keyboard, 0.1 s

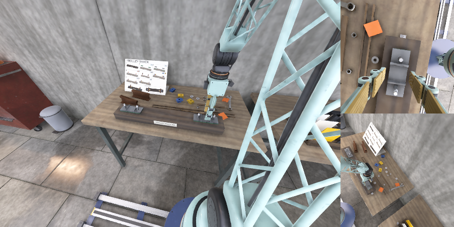R 238 475 543, 0 100 0, -18 0 -98, 69. Base. Head -20 42. Camera 597, 0 67 75, 100 0 0

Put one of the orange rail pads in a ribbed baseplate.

> d14 r8 w7 i1 q3 z4
